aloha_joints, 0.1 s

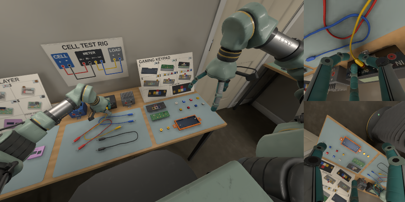R joints 109 76 -81 124 -125 142 86, 334 -382 284, 0 0 -100, 0 100 0, 142, tips 0 -82 147, 71 41 147, -71 41 147. L joints 69 20 -74 76 -142 85 111, 638 62 35, 29 -22 -93, 15 97 -18, 25, tips 0 20 147, 19 -10 147, -16 -10 147. Torso joints 334. Base. Camera 100 -32 589, 65 -26 -71, -37 -93 0
[1.200, 0.356, -1.292, 1.319, -2.473, 1.483, 1.935, 0.17, 0.000, 0.020, 0.147, 0.019, -0.010, 0.147, -0.016, -0.010, 0.147, 1.909, 1.331, -1.418, 2.161, -2.186, 2.473, 1.504, 1.00, 0.000, -0.082, 0.147, 0.071, 0.041, 0.147, -0.071, 0.041, 0.147, 0.334, 0.000, 0.000, 0.000]

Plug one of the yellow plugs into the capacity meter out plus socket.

[1.234, 0.338, -1.301, 1.256, -2.402, 1.532, 1.849, 0.16, 0.000, 0.019, 0.147, 0.017, -0.010, 0.147, -0.017, -0.010, 0.147, 1.910, 1.331, -1.418, 2.161, -2.185, 2.475, 1.504, 1.00, 0.000, -0.082, 0.147, 0.071, 0.041, 0.147, -0.071, 0.041, 0.147, 0.333, 0.000, 0.000, 0.000]
